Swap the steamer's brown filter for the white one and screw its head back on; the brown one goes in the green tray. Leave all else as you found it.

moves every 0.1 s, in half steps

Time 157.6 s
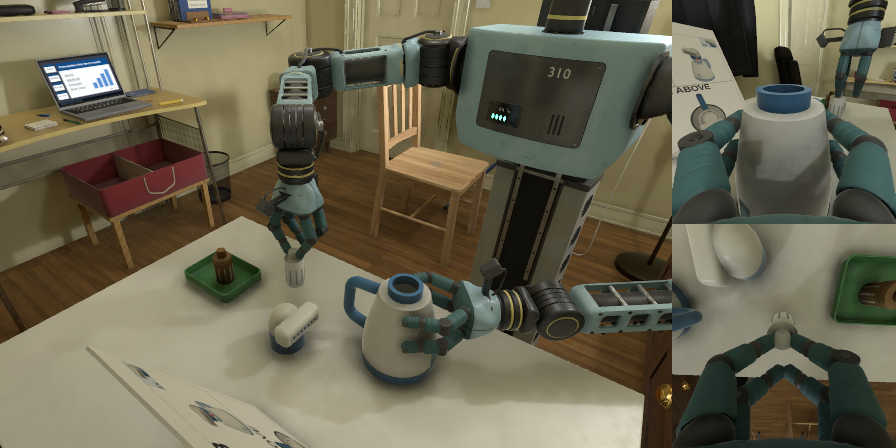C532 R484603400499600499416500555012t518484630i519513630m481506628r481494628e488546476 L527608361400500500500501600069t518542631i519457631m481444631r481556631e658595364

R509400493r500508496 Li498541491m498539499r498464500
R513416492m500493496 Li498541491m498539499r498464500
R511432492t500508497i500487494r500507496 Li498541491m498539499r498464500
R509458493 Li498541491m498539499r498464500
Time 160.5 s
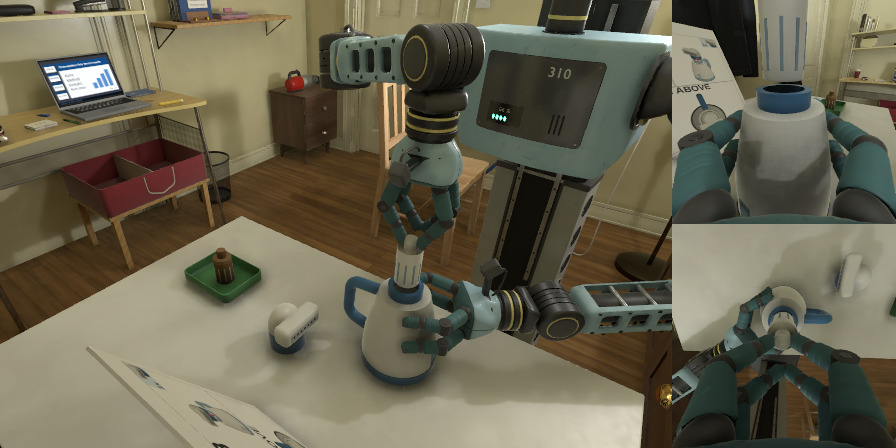C532 R528575364499600500416500555012t518484631i519513631m481506629r481493629e505532436 L527608361400500500500501600070t518542631i519457631m481444631r481556631e658595364

Li498541491m498539499r498464500
R499500504i500494498 Li498541491m498539499r498464500
Rt500503499m500500499r500500499 Li498541491m498539499r498464500
Ri500496498m500501500r500499500 Li498541491m498538499r498464500
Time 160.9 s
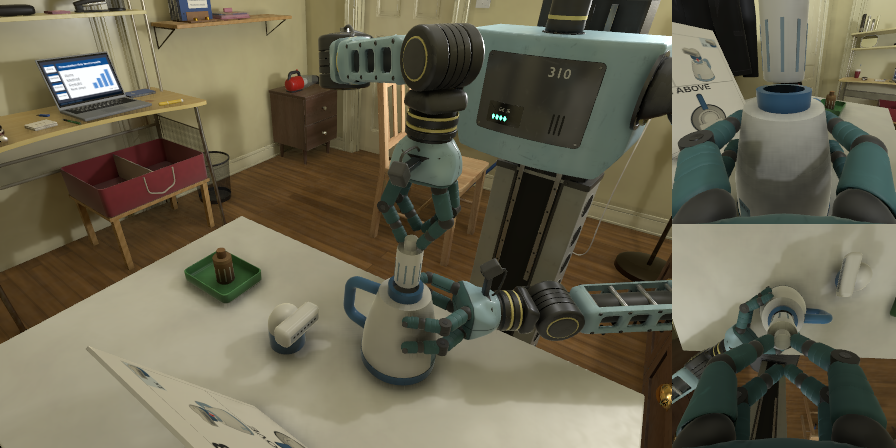C532 R528575365499600500416500555013t518484631i519513631m481507629r481492629e505532436 L527608361400500500500501600070t518542631i519457631m481444631r481556631e658595364

Rt500502500i500497499m500502501r500498501 Li498541491m498539499r498464500
Ri500496499 Li498541491m498539499r498464500
Rt500504499i500494498m500499500r500501500 Li498541491m498539499r498464500
R500502502t500503499i500495498m500500499r500501500 Li498541491m498538499r498464500
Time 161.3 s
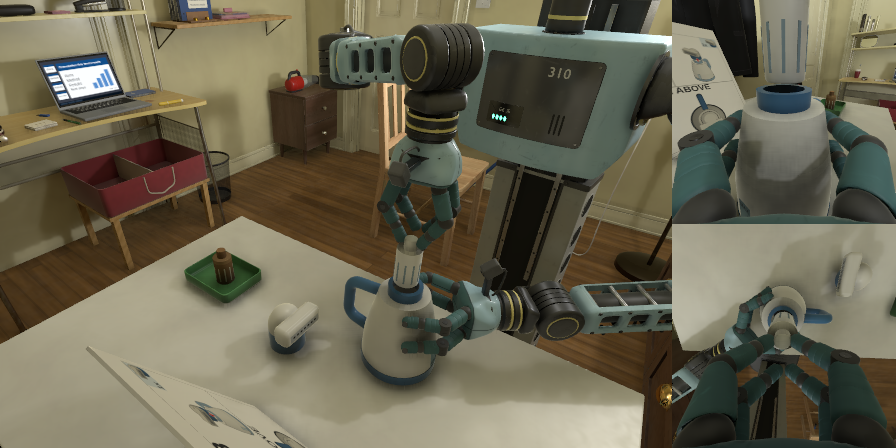C532 R528575365499600500416500555013t518484631i519514631m481508630r481491630e505532436 L527608361400500500500501600070t518542631i519457631m481444631r481556631e658595364

R500516502t500502499i500497499m500501500r500499500 Li498541491m498538499r498464500
R500532502 Li498541491m498539499r498464500
R500546502t500501499i500498499m500502501r500497500 Li498541491m498539499r498464500
R500552502 Li498541491m498539499r498464500
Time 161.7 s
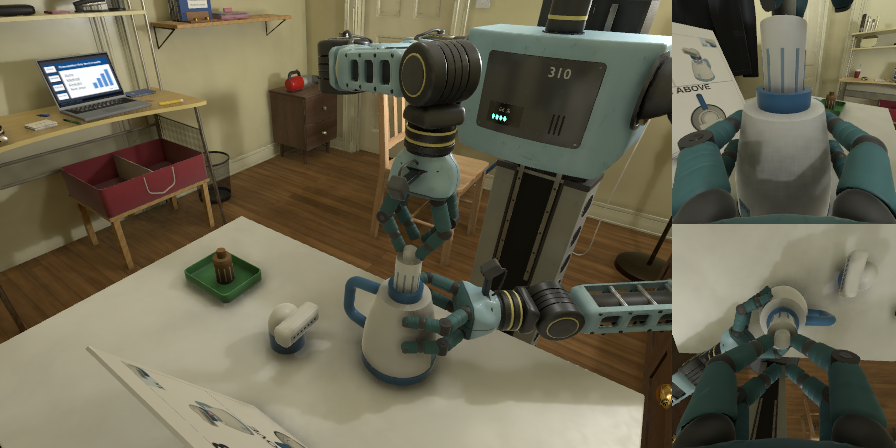C532 R529580365500600500416500555014t518483631i519514631m481509630r481490630e504534436 L527608361400500500500501600070t518542631i519457631m481444631r481556631e658595364

R500554502t500503499i500496498m500499500r500501500 Li498541491m498538499r498464500
R500552502t500506498i500492497m500495498r500505498 Li498541491m498538499r498464500
R500546502t500509497i500487495m500491496r500510496 Li498541491m498539499r498464500
R500536502t500507498i500490496m500493497r500507497 Li498541491m498539499r498464500
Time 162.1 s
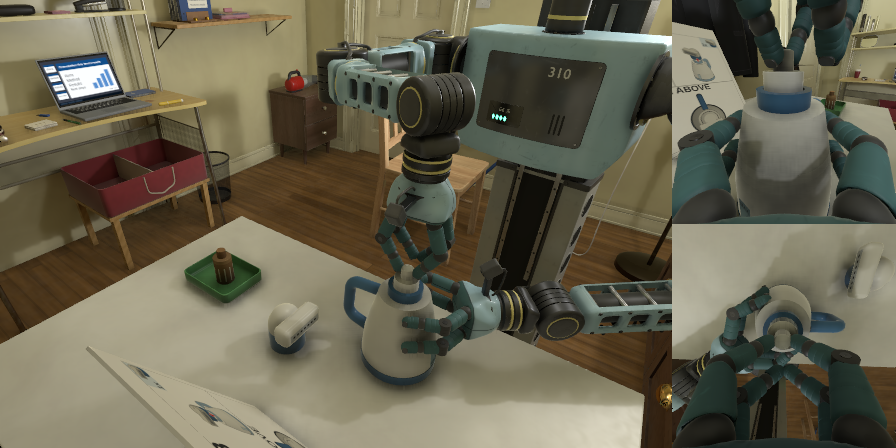C532 R529588365499600500416499555012t518484631i519513630m481506629r481493628e504538437 L527608361400500500500501600070t518542631i519457631m481444631r481556631e658595364

R500524502t500501500i500497499m500501500r500500501 Li498541491m498539499r498464500
R500512502t500498500i500502500m500504501r500495501 Li498541491m498538499r498464500
Rt500496500i500504500m500506501r500493501 Li498541491m498538499r498464500
Rt500494500i500506500m500508501r500492501 Li498541491m498539499r498464500
